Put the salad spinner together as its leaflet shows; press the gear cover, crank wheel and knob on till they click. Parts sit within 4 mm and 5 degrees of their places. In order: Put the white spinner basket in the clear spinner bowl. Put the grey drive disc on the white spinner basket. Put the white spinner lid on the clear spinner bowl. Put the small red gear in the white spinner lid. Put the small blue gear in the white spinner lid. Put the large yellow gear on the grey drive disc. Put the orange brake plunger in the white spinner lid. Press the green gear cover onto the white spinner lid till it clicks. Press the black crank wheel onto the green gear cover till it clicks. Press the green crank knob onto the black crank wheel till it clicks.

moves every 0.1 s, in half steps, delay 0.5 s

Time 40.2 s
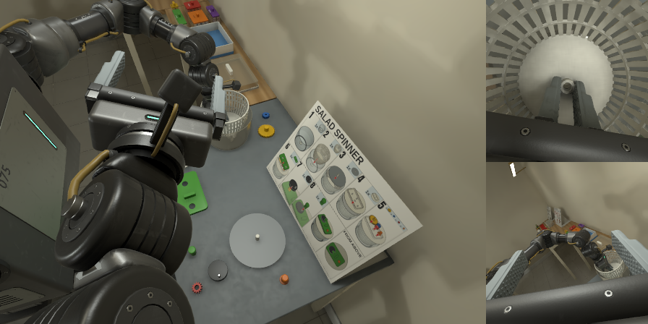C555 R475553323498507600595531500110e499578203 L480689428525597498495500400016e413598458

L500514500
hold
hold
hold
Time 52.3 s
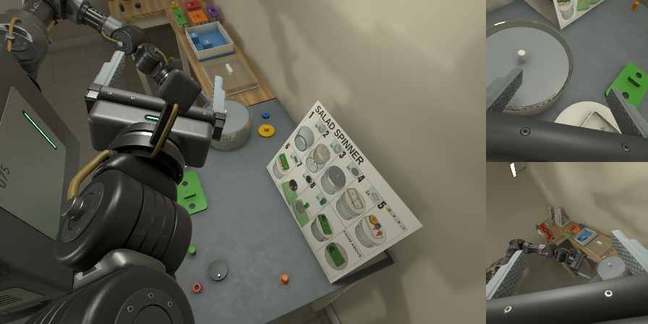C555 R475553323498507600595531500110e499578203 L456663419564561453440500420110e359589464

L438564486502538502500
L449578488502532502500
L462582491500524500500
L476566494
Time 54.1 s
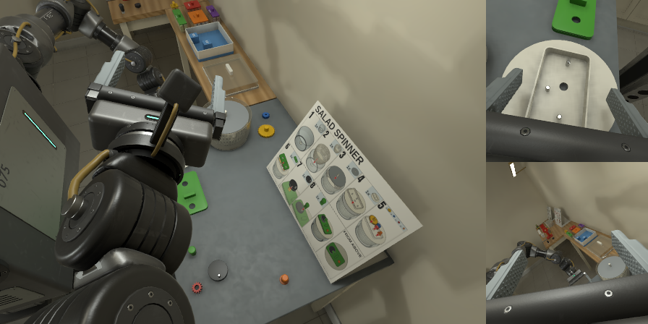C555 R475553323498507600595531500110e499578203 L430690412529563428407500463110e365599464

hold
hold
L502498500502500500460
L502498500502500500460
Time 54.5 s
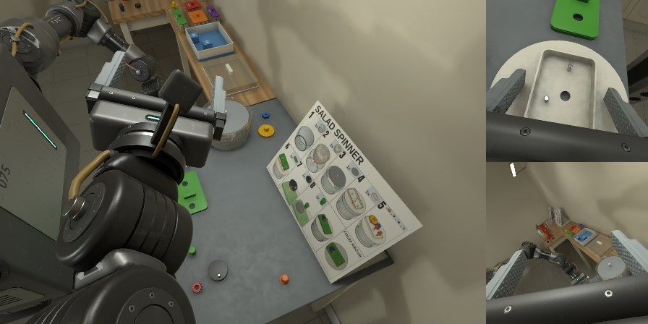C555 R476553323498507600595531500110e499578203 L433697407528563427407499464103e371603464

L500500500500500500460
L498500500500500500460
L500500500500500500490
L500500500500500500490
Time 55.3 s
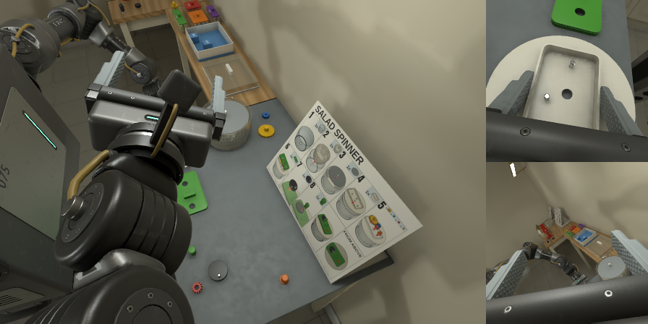C555 R475553323498507600595531500110e499578203 L433699407528563428407500463083e371604464

hold
L500470500
L500438500
L502406500
L504392499
L517386505498498498500
L533394512498494498500
L560410523498490500500
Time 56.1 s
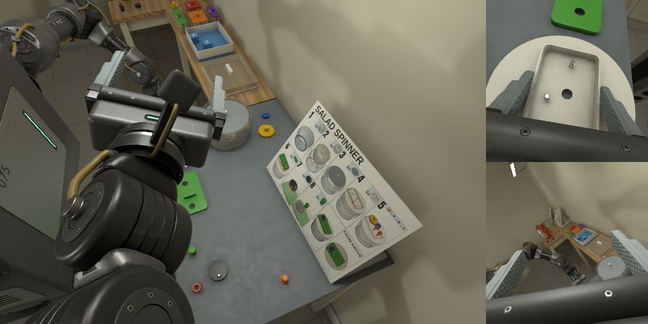C555 R475553323498507600595531500110e499578203 L432697407528563428407500463083e371604464

L582428533500488500500
L597452540500486500500
L606472542500484500500
L608490544500484500500
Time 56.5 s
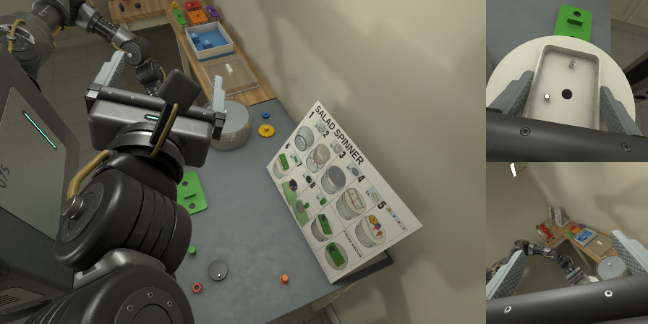C555 R475553323498507600595531500110e499578203 L434677408529564428407500463083e363593465

L610502544500482498500
L606516542502482498500e575522498
L600522542502484500500
L576520532502488500500
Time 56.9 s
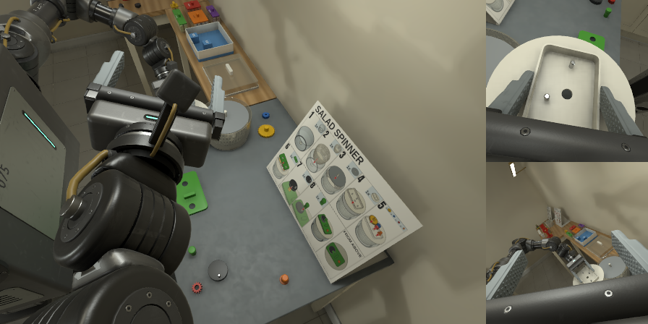C555 R475553323498507600595531500110e499578203 L448662414534563431410500455083e366591465

L547516519500492500500
L520510510
L507504505
L500500500502498500500
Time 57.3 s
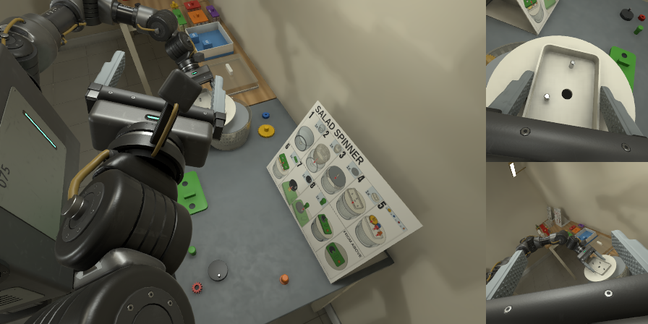C555 R475553323498507600595531500110e499577203 L470662422542563435416500445083e380596465

hold
hold
hold
L502506498
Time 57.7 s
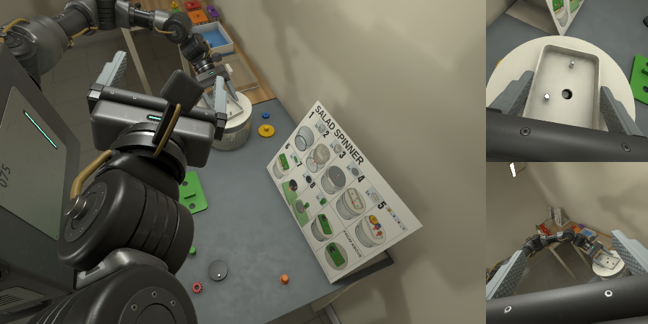C555 R476553323498507600595531500110e499577203 L481665427546563437420499441083e389599464

L502514498498500498500
L502520498
L500522500
L500522500
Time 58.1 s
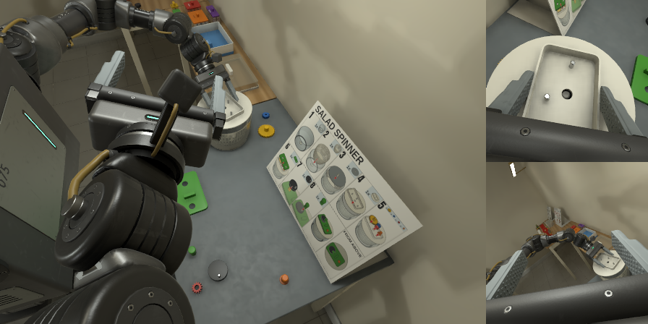C555 R475553323498507600595531500110e499577203 L482666427546564438420500440083e389599464

L498522500
L498514500
hold
hold
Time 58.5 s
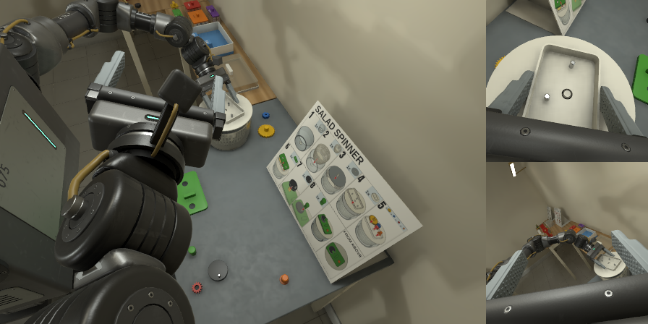C555 R475553323498507600595531500110e499577203 L482669427547563438420500440083e389600464

hold
L500502500500500500515
hold
hold
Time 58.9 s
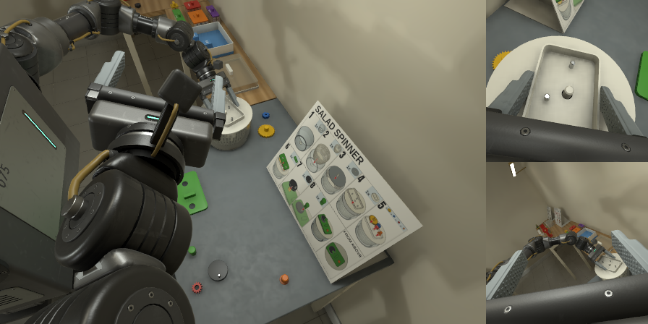C555 R475553323498507600595531500110e499577203 L482672427547563438420500440083e390602463

hold
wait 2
L500472498
L498446490500502500500
L496442456500510498500
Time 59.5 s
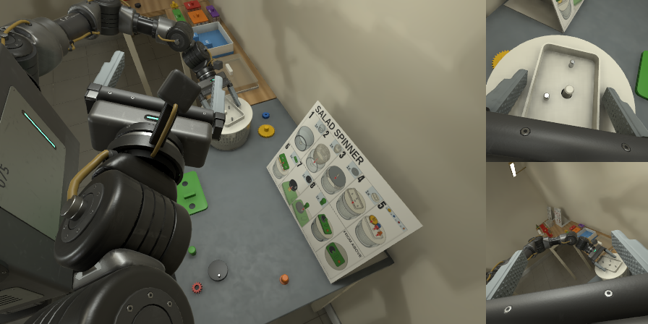C555 R475553323498507600595531500110e499578203 L482672427546563438420500440098e391602463

L490464416500520500460
L489486390500526500460
L490502384500528500460
L490514384498528500500
L486520387498526500470
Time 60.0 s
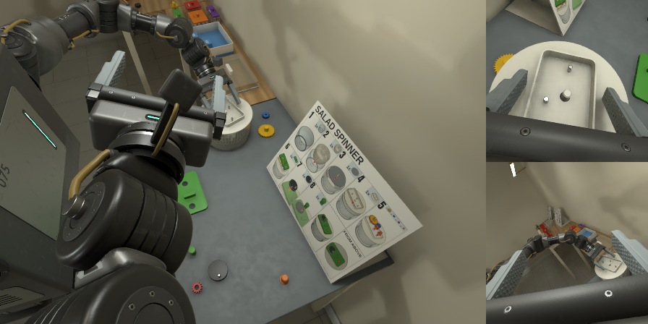C555 R475553323498507600595531500110e499577203 L482667426546563438420500440098e389600464

L484522387498526500500e553524481
L486522387500526498500e561522478
L488522386500528498500
L488524386500526500500
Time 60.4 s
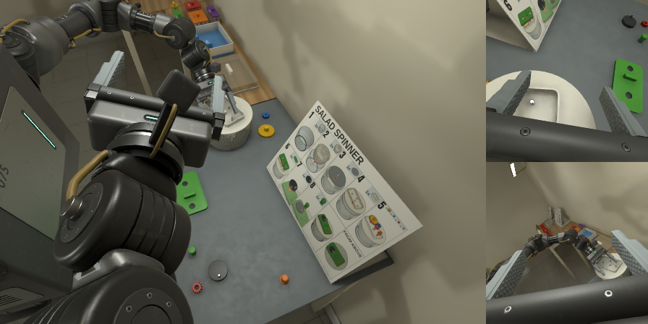C555 R475553323498507600595531500110e499577203 L480663407536563431412500453083e394600463

L486526389498526500500
L484528389498526500500
L484528389500526500500
L486528389500526500500
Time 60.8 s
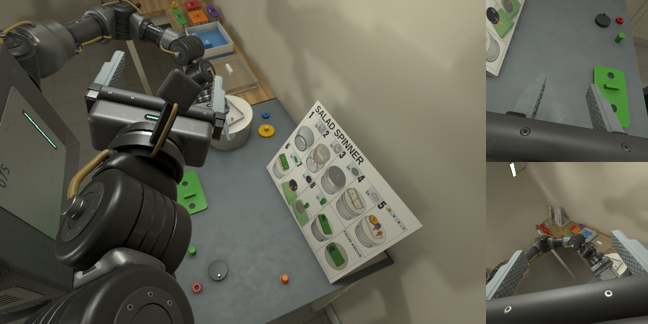C555 R475553323498507600595531500110e499578203 L477668384523562425404500470053e405605459

L489528390500526500500
L487530391498526500500
L487530391498526500500
L485530391500526500500
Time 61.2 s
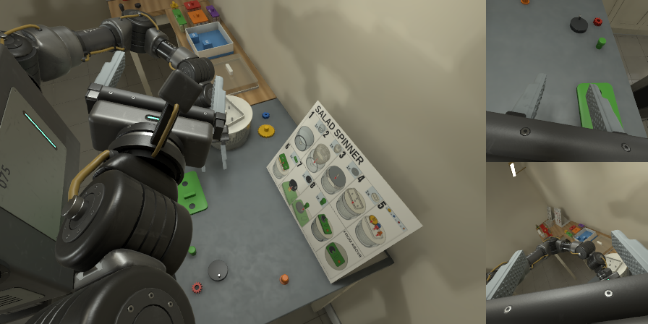C555 R475553323498507600595531500110e499578203 L474673362509562422401500489053e418612451

L485528391500526500500
L487528392500526500500
L487530391500526500500
L487530392500526500500
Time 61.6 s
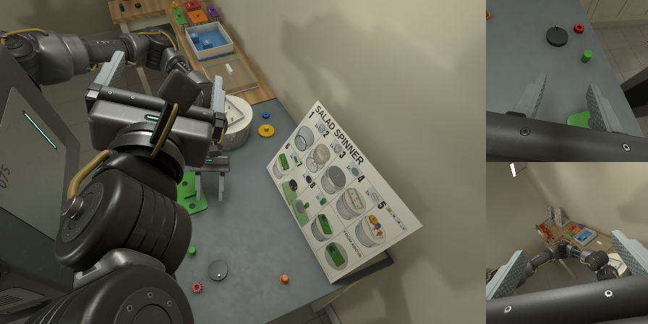C555 R475553323498507600595531500110e499578203 L472679339495561421400500507053e433619438

L486530399500524500500
L488526407500522498500
L491518432500516498500
L494510460500510500500
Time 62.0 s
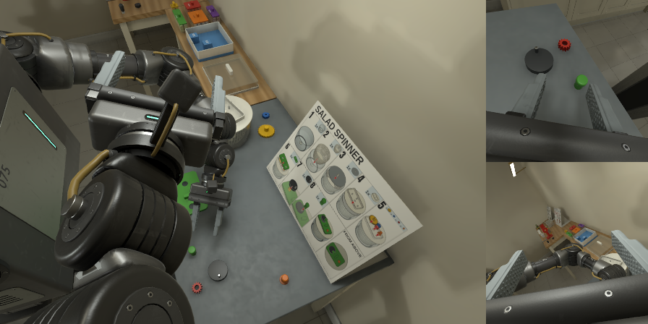C555 R475553323498507600595531500110e499578203 L469685318480561423403500525053e447624420

L499504484
hold
hold
hold
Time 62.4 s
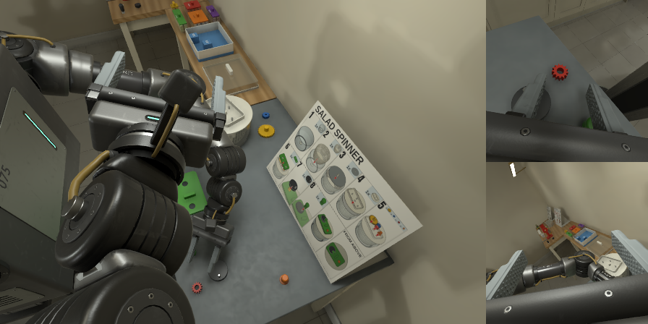C555 R475553323498507600595531500110e499578203 L466691297467560428409500541053e456627397

hold
L493518485500500500494
L486536472500500500490
L486546472
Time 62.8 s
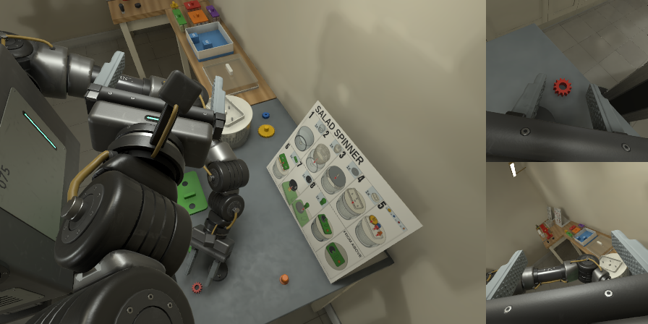C555 R475553323498507600595531500110e499578203 L465692291463560429411500546053e458627390

L493540483
L499524494
hold
hold
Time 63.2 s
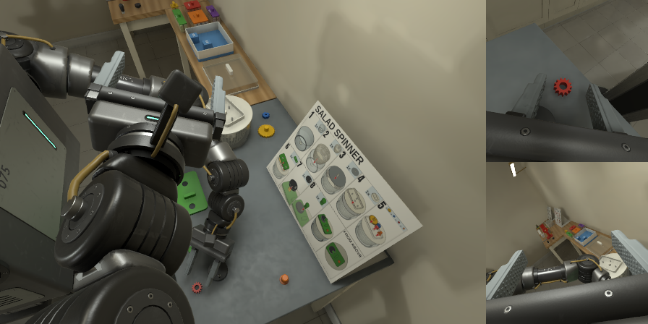C555 R475553323498507600595531500110e499578203 L465693291464560429411500545049e458627389

L498500502500500498460
L500500500500500498460
L500500500500500500460
hold
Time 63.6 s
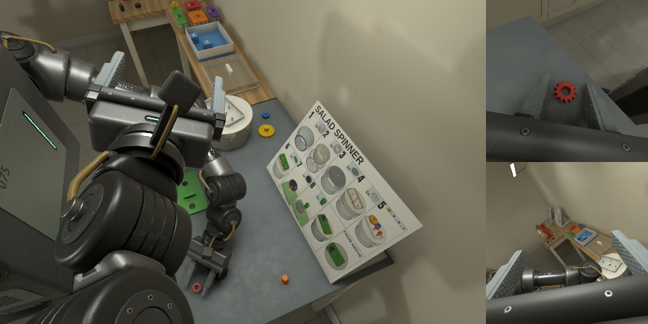C555 R475553322498507600595531500110e499578203 L463701287463560429411500546043e457632384

L500500500500500500472
hold
hold
hold
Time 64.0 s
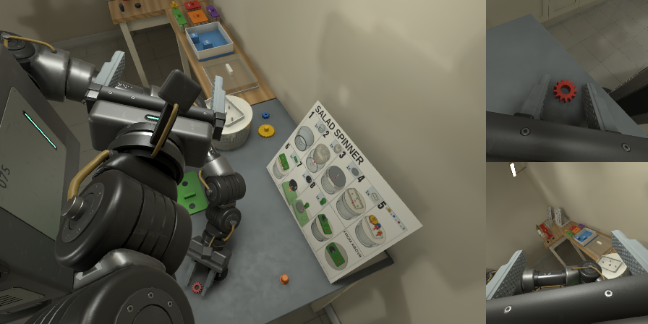C555 R475553323498507600595531500110e499578203 L463701287464560429411501546042e457632384

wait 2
L501474514500494500500
L504450530500486500500
L508436551500474500500
L511442567498466500500
L513448577498460500500
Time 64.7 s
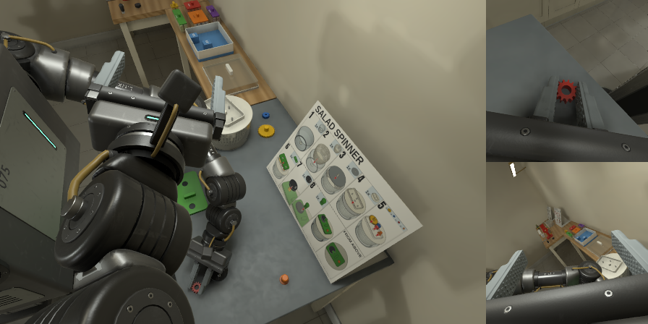C555 R475553323498507600595531500110e499578203 L463701287464560429411500546023e457632384

L513456577498460500500
L513462577498460500500
L513466577500462500500
L513470579500462500500
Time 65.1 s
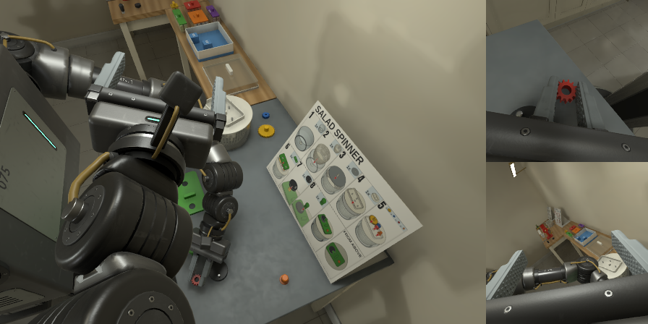C555 R476553322498507600595531500110e499578203 L464693292471561426407500537023e455630395

L513472579500462500500
L513474579498460500500
L512476581498460500500
L512478581500460500500
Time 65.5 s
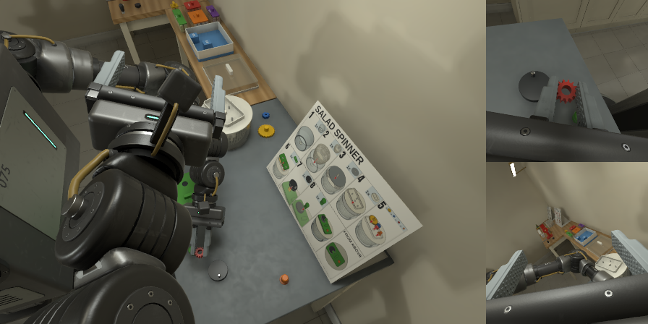C555 R475553323498507600595531500110e499578203 L467684307492560421401501510023e445630417

L514478581500460500500
L514478581500462500500
L514480581500462500500e438478547
L514482583500460500500e437476545
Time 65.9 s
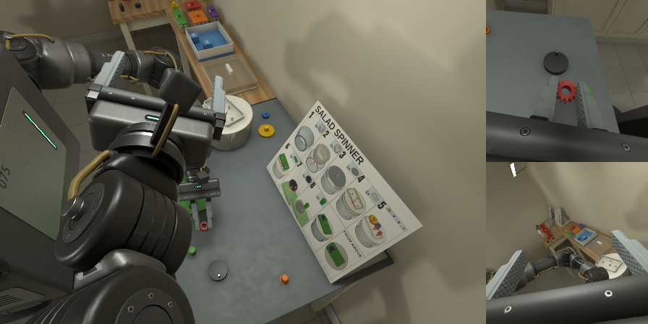C555 R475553323498507600595531500110e499578203 L470678323514560421401500483023e432629433

L512484583500460500500
L510484584500460500500
L510484584500460500500
L513484585500460498500
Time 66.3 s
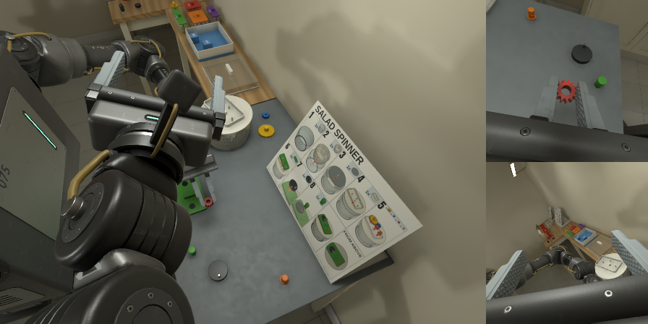C555 R475553323498507600595531500110e499578203 L473674340535560428410500457023e418626445

L513486585500460500500
L511486586500460500500
L509488586500460500500
L509490586500462498500
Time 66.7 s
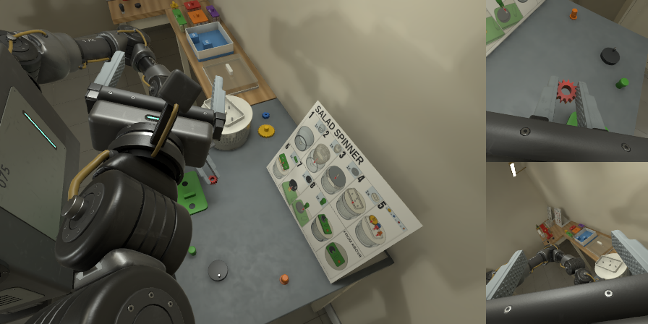C555 R475553323498507600595531500110e499578203 L475670357553560440425500434023e406622453

L511488586500460500500
L509492586500460500500
L509492586502460500500e476478511
L507494588502460500500
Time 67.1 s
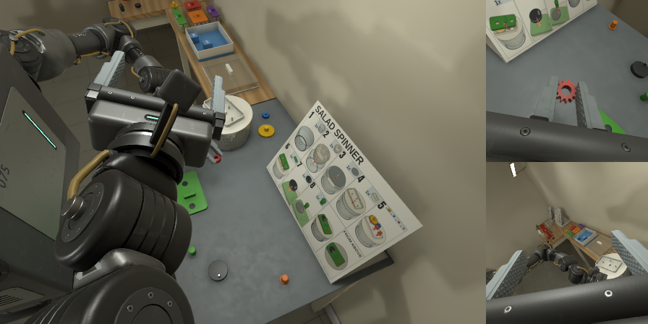C555 R475553323498507600595531500110e499578203 L478667374567560457446500416023e395618457

L507494588500460500500
L507498588500460500500
L507500586500460500500
L505504589502460500500
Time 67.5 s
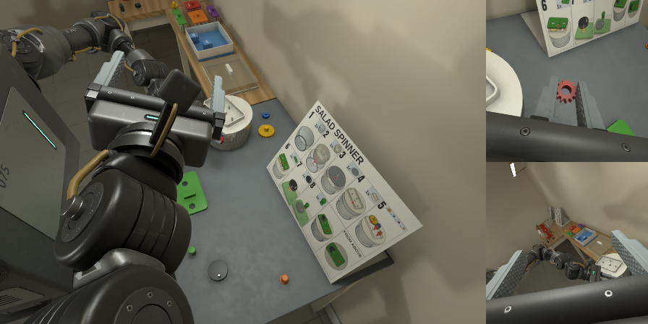C555 R475553323498507600595531500110e499578203 L479665391576560476471499404023e387614460

L504510585502462500500
L502512565500470500500
L503512544500478500500
L501508524500486500500
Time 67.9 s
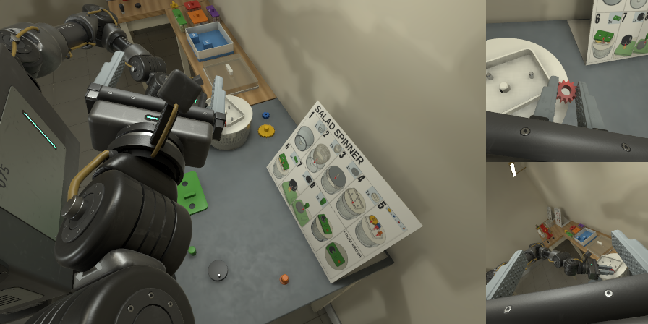C555 R475553323498507600595531500110e499578203 L481664409580560498498500400023e383611462

L500504510
hold
L500500502
L500500500
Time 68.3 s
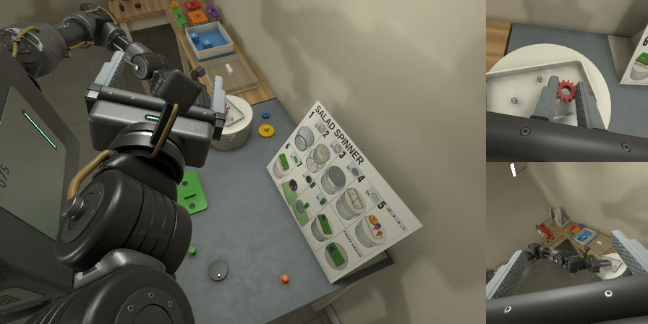C555 R475553323498507600595531500110e499577203 L482666425578560518523500403023e381610462

hold
hold
L500506498
L500512498
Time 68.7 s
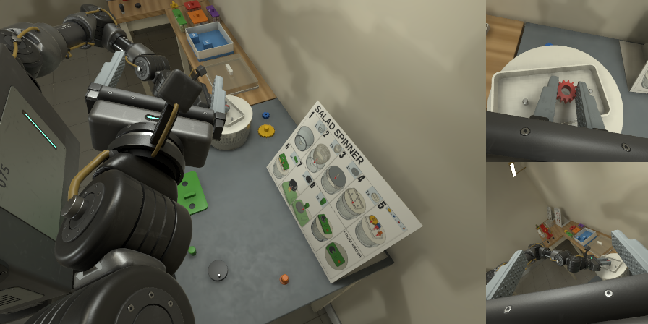C555 R475553323498507600595531500110e499577203 L482667429577560523529500404023e382611462

L498516498
L498518500
L500518500
L500518500
hold
L500504500
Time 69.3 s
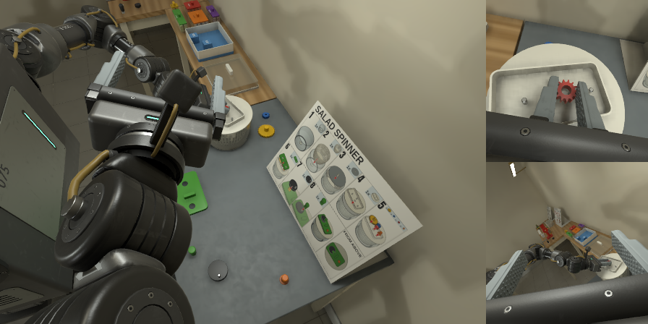C555 R475553323498507600595531500110e499577203 L482668428577560523529500404023e382612461

hold
hold
L500502500500500500510
L500502500500500500509
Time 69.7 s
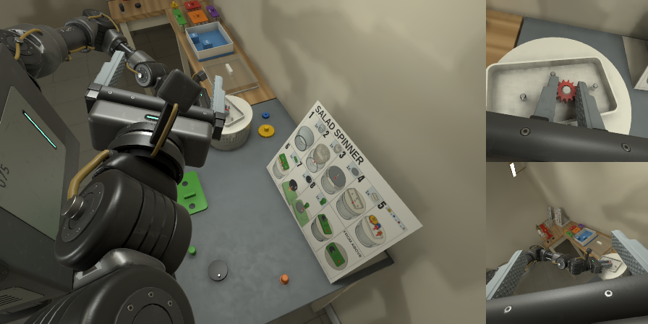C555 R475553323498507600595531500110e499577203 L482672428577560523529500404023e381614461

hold
hold
hold
hold
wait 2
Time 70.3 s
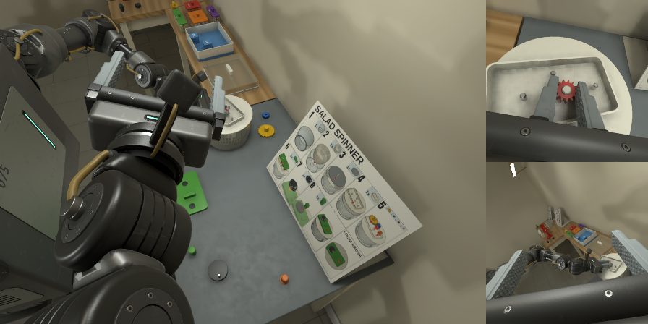C555 R475553323498507600595531500110e499577203 L482672428577560523529500404023e381614461

hold
hold
L500472500
L505446503500502500500
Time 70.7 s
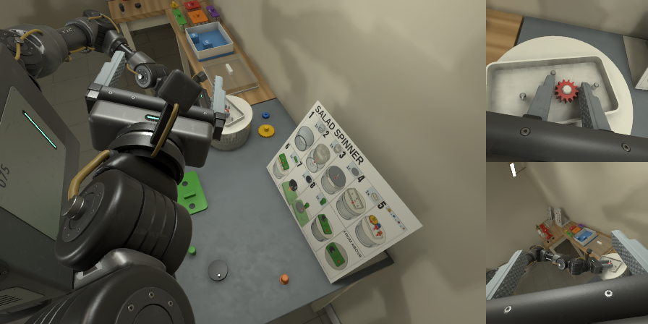C555 R475553323498507600595531500110e499578203 L482672428577560523529500404032e381615461

L523442516500514500500
L543464530500528502523
L552486539500538502500
L555500542500540502500
L553510543500540502500
L555512542498538500500e529492501
